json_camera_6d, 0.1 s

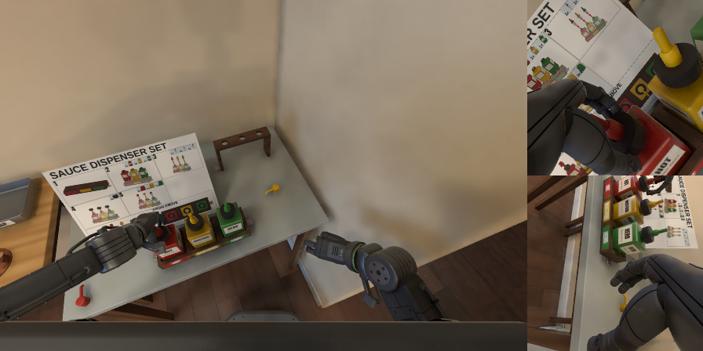R 161 199 614, 11 19 98, -96 -22 15, 62, tips 12 2 104, 20 77 105, 5 76 105, -8 34 55, -18 33 50. L -294 164 645, 0 57 82, 11 81 -57, 53, tips 13 -7 105, 20 -72 105, 6 -72 106, -8 -34 56, -18 -32 50. Base. Head 0 55. Camera 768, 0 -57 -82
{"right": {"position": [0.161, 0.199, 0.614], "rotation": [-0.238, 0.958, -0.160, -0.965, -0.215, 0.151], "gripper": 0.062, "thumb": [0.012, 0.002, 0.104], "index": [0.020, 0.077, 0.105], "middle": [0.005, 0.076, 0.105], "ring": [-0.008, 0.034, 0.055], "little": [-0.018, 0.033, 0.050]}, "left": {"position": [-0.294, 0.164, 0.645], "rotation": [0.994, -0.091, 0.063, 0.111, 0.814, -0.570], "gripper": 0.053, "thumb": [0.013, -0.007, 0.105], "index": [0.020, -0.072, 0.105], "middle": [0.006, -0.072, 0.106], "ring": [-0.008, -0.034, 0.056], "little": [-0.018, -0.032, 0.050]}, "base": [0.000, 0.000, 0.000], "head": [0.001, 0.960]}

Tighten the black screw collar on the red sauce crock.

{"right": {"position": [0.161, 0.199, 0.614], "rotation": [-0.239, 0.958, -0.159, -0.965, -0.216, 0.150], "gripper": 0.062, "thumb": [0.012, 0.002, 0.104], "index": [0.020, 0.077, 0.105], "middle": [0.005, 0.076, 0.105], "ring": [-0.008, 0.034, 0.055], "little": [-0.018, 0.033, 0.050]}, "left": {"position": [-0.295, 0.165, 0.645], "rotation": [0.993, -0.092, 0.069, 0.115, 0.813, -0.571], "gripper": 0.053, "thumb": [0.013, -0.007, 0.105], "index": [0.021, -0.072, 0.105], "middle": [0.006, -0.073, 0.106], "ring": [-0.008, -0.034, 0.056], "little": [-0.018, -0.032, 0.049]}, "base": [0.000, 0.000, 0.000], "head": [0.001, 0.960]}
